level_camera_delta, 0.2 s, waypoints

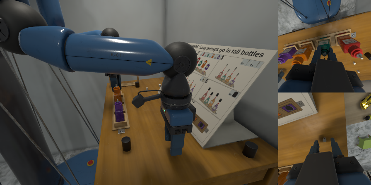R 77 277 277, 0 100 0, 8 0 -100, 41. L -118 227 587, 0 100 0, 24 0 97, 26. Base. Camera 315, -2 40 92, 100 5 0

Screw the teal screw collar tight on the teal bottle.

R500500500 L500499501500500500509 B500500500
